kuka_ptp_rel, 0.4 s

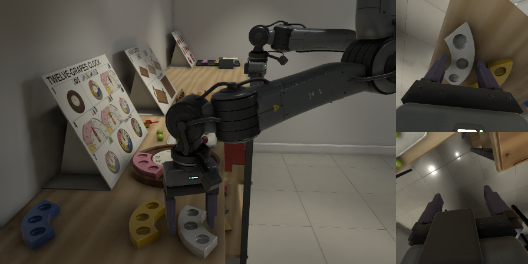R joints -23 -3 4 118 -10 -96 5, 300 -250 123, 0 0 -100, 0 -100 0, 94. L joints -10 -2 37 92 -33 -81 -62, 301 429 26, 0 0 -100, 85 53 0, 66. Torso joints 669. Base. Camera 107 951 403, 31 -89 -33, -95 -33 0

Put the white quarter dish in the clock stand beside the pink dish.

L: GRIP(41.6)
